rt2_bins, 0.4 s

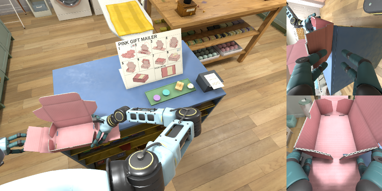R 384 -57 826, 6 75 -66, 100 -7 0, 112, tips 18 -80 122, 19 90 117, -19 67 129, -19 -67 129. L 411 257 842, 17 -88 -44, -8 44 -90, 34, tips 19 25 131, 19 -25 131, -19 -25 131, -19 25 131. Base. Camera 26 -212 1627, 53 -17 -83, -27 -96 2

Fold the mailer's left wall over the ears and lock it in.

0 128 128 128 128 128 128 0 128 128 128 128 128 128 128 128 128 128 128 128 128 83 147 151 131 93 177 128 128 128 128 128 128 128 128 128 128 128 128 128 128 128
